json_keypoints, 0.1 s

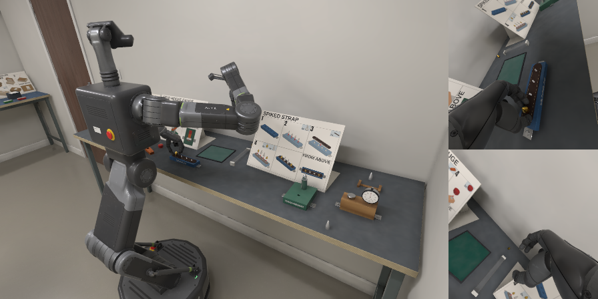R 482 -248 301, 1 0 -100, 97 26 1, 47, tips 15 16 125, 24 78 125, 7 78 125, -10 41 66, -22 40 59. L 298 62 41, -1 0 -100, -63 78 1, 22, tips 15 -29 124, 24 -65 125, 6 -65 125, -10 -40 66, -22 -40 59. Base. Camera -546 -960 699, 70 55 -45, 59 -80 -7
{"right": {"points": [480.7, -248.8, 421.4, 449.3, -257.1, 301.1, 514.0, -239.7, 301.7], "thumb": [14.9, 15.9, 124.6], "index": [23.7, 77.6, 125.4], "middle": [6.6, 78.0, 125.0], "ring": [-9.9, 40.7, 66.2], "little": [-21.6, 39.5, 59.1]}, "left": {"points": [298.9, 62.0, 161.0, 284.7, 78.5, 41.1, 310.9, 46.0, 40.8], "thumb": [14.9, -28.6, 124.4], "index": [23.8, -65.2, 125.2], "middle": [6.3, -65.4, 124.9], "ring": [-9.6, -40.4, 65.8], "little": [-21.6, -39.6, 59.5]}, "base": [0.0, 0.0, 0.000]}

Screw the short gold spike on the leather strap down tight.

{"right": {"points": [480.7, -248.8, 421.5, 449.1, -257.2, 301.2, 514.1, -239.8, 301.8], "thumb": [15.0, 15.7, 124.5], "index": [23.7, 78.1, 125.4], "ring": [-9.9, 40.7, 66.4], "little": [-21.4, 39.5, 59.1]}, "left": {"points": [299.1, 60.7, 162.2, 279.5, 68.7, 42.3, 318.1, 53.4, 42.1], "thumb": [15.0, -28.6, 124.5], "index": [23.8, -64.7, 125.8], "middle": [6.3, -64.6, 124.8], "ring": [-9.7, -39.6, 66.3], "little": [-21.5, -39.6, 59.5]}}
